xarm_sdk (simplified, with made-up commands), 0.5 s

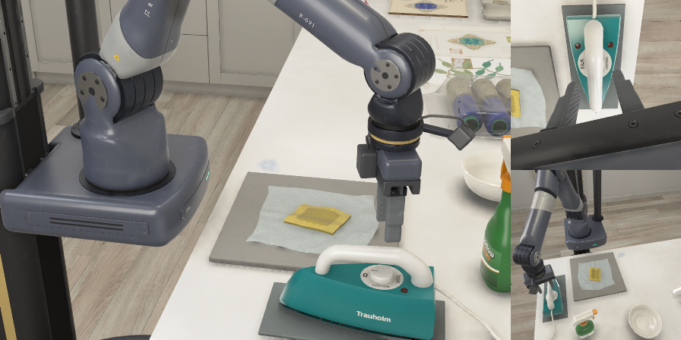R 509 -202 171, 1 0 -100, 27 -96 1, 43. Camera 528 -1145 747, -18 86 -47, 98 20 -1
arm.set_servo_cartesian([509.4, -201.7, 171.2, 179.7, -0.2, 15.4])
arm.set_gripper_position(336)

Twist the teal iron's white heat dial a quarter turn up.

arm.set_servo_cartesian([506.1, -199.3, 147.5, 180.1, -0.5, 14.9])
